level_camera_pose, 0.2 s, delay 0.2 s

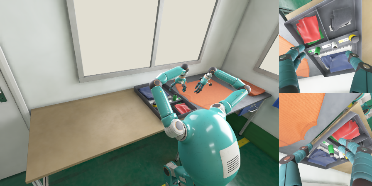R 628 740 1245, -33 94 8, -26 -1 -96, 68, tips 0 -43 145, 12 42 146, -12 42 146. L 396 688 1128, 0 99 17, -100 1 -8, 108, tips 0 63 146, 12 -62 147, -12 -62 147. Base. Camera 1727, 5 55 83, 100 -8 0
R657685561467594508474499404068t500500500i500500500m500500500 L599672532500599517400501492108t500500500i500500500m500500500 B500500500

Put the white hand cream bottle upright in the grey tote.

L593667516498599511403500477121t500505500i500495500m500495500
